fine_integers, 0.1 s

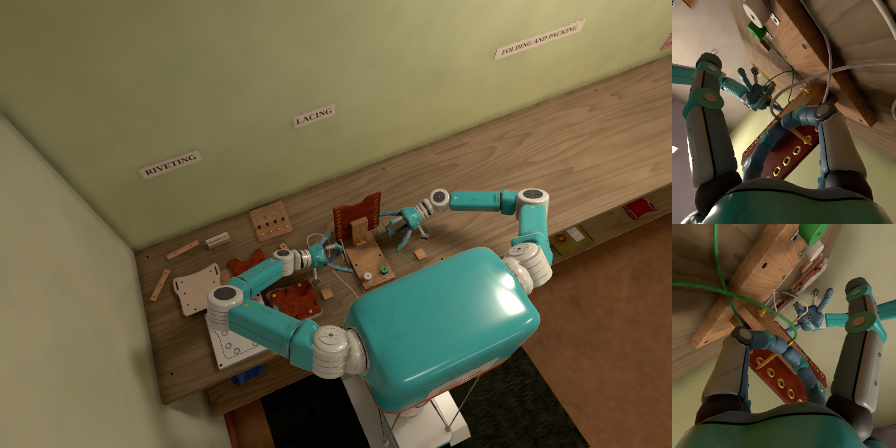R 422 -83 103, 1 94 -34, 0 34 94, 0, tips 0 -6 111, 80 0 120, 0 7 111, -79 0 120. L 419 95 102, -2 -94 -34, -1 34 -94, 0, tips 0 6 111, 80 0 119, 0 -6 111, -80 0 120. Base. Camera -244 330 1379, 51 -17 -84, -40 -92 -5
42210,-8317,10305,61,25634,18066,0,0,-556,11075,7972,0,11952,0,655,11079,-7927,0,12033,41924,9456,10159,-58,-25597,17902,0,0,587,11090,8046,0,11938,0,-635,11092,-7985,0,11966,0,0,0

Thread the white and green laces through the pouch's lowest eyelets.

42275,-6785,10251,77,24526,19569,0,0,-227,10879,8007,0,11941,0,60,10594,-7939,0,11954,42005,7899,10296,-161,-24383,19444,0,0,311,10876,8088,0,11918,0,-146,10790,-8009,0,11908,19,0,0
